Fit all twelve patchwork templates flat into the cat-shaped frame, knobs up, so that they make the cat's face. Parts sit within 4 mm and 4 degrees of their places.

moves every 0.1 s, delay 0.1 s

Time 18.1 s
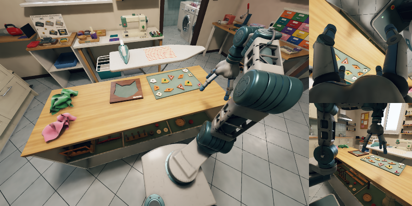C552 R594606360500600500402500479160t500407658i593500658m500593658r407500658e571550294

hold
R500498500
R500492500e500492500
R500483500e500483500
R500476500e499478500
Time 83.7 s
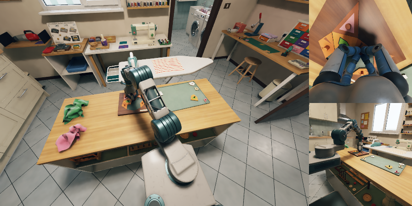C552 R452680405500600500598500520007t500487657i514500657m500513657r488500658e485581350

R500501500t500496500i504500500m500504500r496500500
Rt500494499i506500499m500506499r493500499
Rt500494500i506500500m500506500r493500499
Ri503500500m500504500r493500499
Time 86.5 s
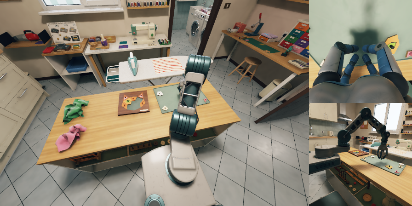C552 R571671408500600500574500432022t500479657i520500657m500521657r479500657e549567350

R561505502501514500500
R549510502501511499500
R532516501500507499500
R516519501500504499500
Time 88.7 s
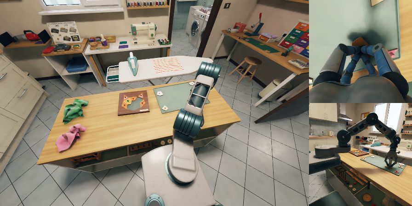C552 R597682409501600500558500418009t500486658i516500658m500514658r487500658e567579355

hold
hold
hold
R500496500
R500491500
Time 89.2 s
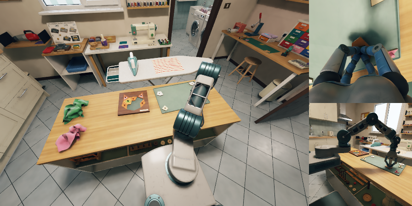C552 R597682409501600500558500418006t500488658i514500657m500513658r488500657e568579355

R497481499500498500500
R491475499500494501500
R477477499500486500500
R463485497500478500500
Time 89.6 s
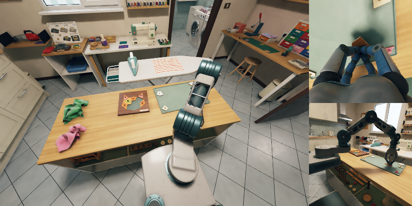C552 R594674409500600500563500422006t500488658i514500657m500513658r488500657e566575353

R450493497500469500500t500509496m500486493
R443498496499464500500t500510495i487500494m500485492r510500495
R440500495499462500500t500511494i486500492m499483490r511500494
R438500495499462500500i485500492m499482490r512500494
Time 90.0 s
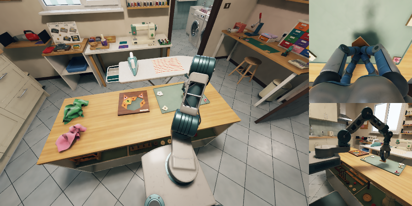C552 R576671408500600501588500452006t500488658i514500657m500513658r488500657e554568350

R438500495499461500500t500511494m499482490
R438500496500461500500m499482490
R439500496500462501500m499482490e475494495
R439500496499462501500e476496497
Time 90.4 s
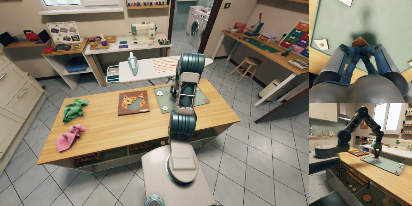C552 R546671406501600501599499515006t500488657i514500657m500513658r488500657e541564348

R440500495499462501500
R438500495500462500500
R438500495500462500500
R439500496500462500500
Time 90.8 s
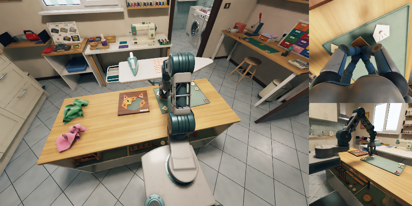C552 R521671404500600500576500565006t500488657i514500657m500513658r488500657e529563346

R439500496500462501500
R438499495500461501500
R438499495500461500500
R439500496500462500500m499482490r511501495
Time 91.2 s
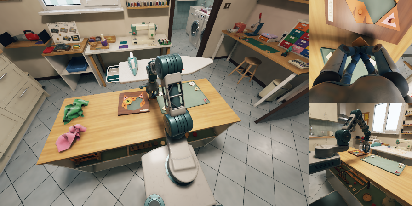C552 R494671402500600500528500596006t500488657i514500657m500513658r488500657e517564346

R441501496500464500500m499482490
R446502496500466501500m499482489
R458505497501474501500t500512494m499482490
R473509498501483500500m499482490
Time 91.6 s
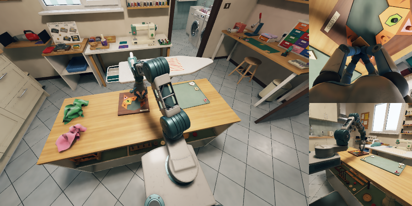C552 R471672401500600500477500597006t500488657i514500657m500513658r488500657e504569347

R487511499500491500500i486501493m499482490r510501494
R495511500m498481489r510501494
R499508500m498481489r510501494
R500504500i486501492m498481489r510501494
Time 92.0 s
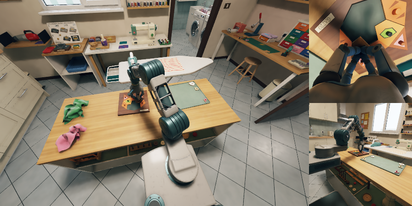C552 R465676400500600500466500594006t500488658i514500657m500513658r488500657e498573348

Ri486501492m498481489
Ri486501492m498481489r510501495
Ri486501492m498481489r510501495
Rm498481489r510501495
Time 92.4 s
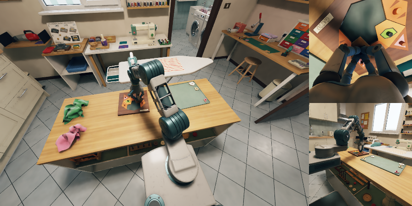C552 R465677400500600500466500594006t500488658i514500657m500513658r488500657e498573349

Ri486501493m498481489r510501495
Rt499512493i486501493m498481489r510501495
Ri486501493m498481489r510501495
Ri486501492m498481489r510501495
Ri486501492m498481489r510501495
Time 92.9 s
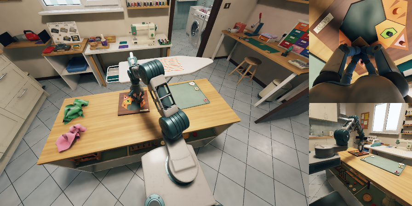C552 R465677400500600500466500594006t500488657i514500657m500513658r488500657e498573349

R501500500i486501493m498481489
R501501500i486501493m498481489r509501496
R501503500500501500500i487501493m498481489r509501496
R501504500i486501492m498481488r509501495
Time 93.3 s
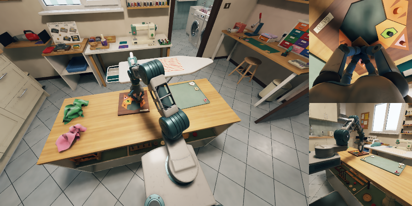C552 R465677400500600500466500594006t500488657i514500657m500513658r488500657e498573349

R501505500i486501493m498481489r510501495
R500505500i487501493m498481489r510501495
R500504501i487501493m498481489r509501495
R501503503i487501493m498481489r509501495
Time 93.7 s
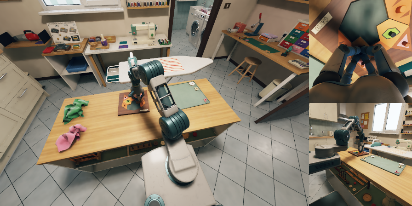C552 R466679400500600500467500594006t500488657i514500657m500513658r488500657e498574349

R502502503i487501493m497481489r509501495
R501502502i487501493m497481489r510501495
Rt499512493i487501492m497481488r509501495
Rt499512493i487501492m497481488r509501495
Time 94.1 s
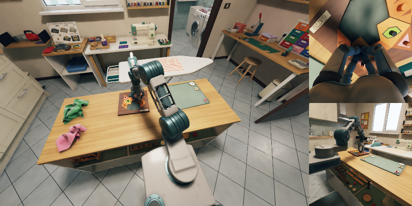C552 R466680401500600500467500594006t500488657i514500657m500513657r488500657e498575350

Rt499512493i487501492m497481488r509501495
Ri487501493m497481488r509501495
Rt499512494i487501494m497481489
Rt499509495i490501495m498485492r507501496
Rt500503499i497500499m499495498r502500499
Rt500499500i501500500m500501500r499500500
Rt500497500i503500500m500503500r497500500
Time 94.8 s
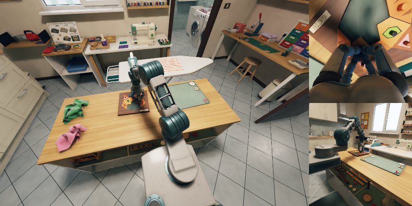C552 R466680401500600500467500594007t500487657i514500657m500513657r488500657e498575350

Rt500495500i505500500m500505500r495500500
Rt500493499i506500499m500507499r493500500
Ri505500500m500505500
Rt500497500i502500500r497500501
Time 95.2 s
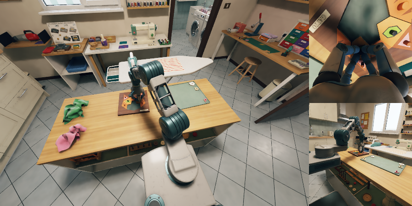C552 R466680401500600500467500594016t500482657i519500657m500518657r483500657e498575350

hold
R500497500
R501492499
R504484498
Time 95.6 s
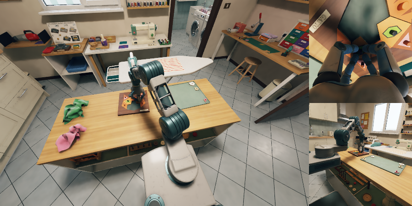C552 R466680401500600500467500594022t500479657i521500657m500520657r480500658e498575350

R509479496
R522482492500499500500
R536489487500498500500
R549495483500498500500
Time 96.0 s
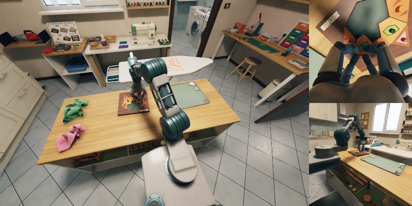C552 R471673399500600500466499594022t500479657i521500657m500520657r480500658e502569347

R557498479500497500500
R560499478499497499500
R560500477499497499500
R560501478499497499500
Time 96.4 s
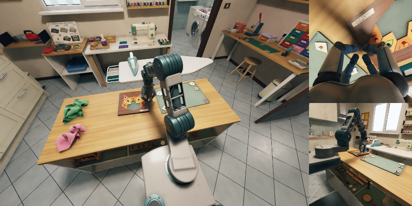C552 R490672392499600501463499593022t500479657i521500657m500520657r480500658e517561340

R559502478499497500500
R552505481499498500500
R543510484500498499500
R528515489
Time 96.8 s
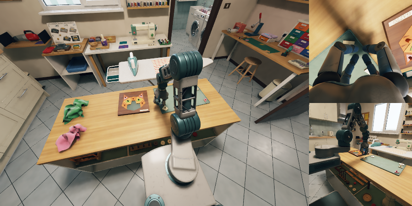C552 R515672383499600500459499591022t500479657i521500657m500520657r480500658e531556333

R515517494
R506517498
R502515500
R500509500
